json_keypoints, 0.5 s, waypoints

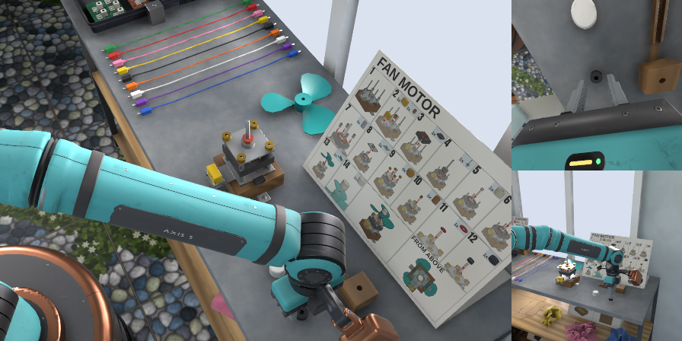R 702 -201 38, 0 0 -100, 96 27 0, 38. Camera 542 -517 926, 13 57 -81, 97 -23 0
{"arm": {"points": [702.1, -201.4, 157.9, 674.4, -209.4, 37.9, 730.0, -193.5, 37.9]}}

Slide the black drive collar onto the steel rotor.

{"arm": {"points": [701.9, -199.7, 136.3, 674.0, -207.8, 16.3, 729.6, -191.9, 16.3]}}
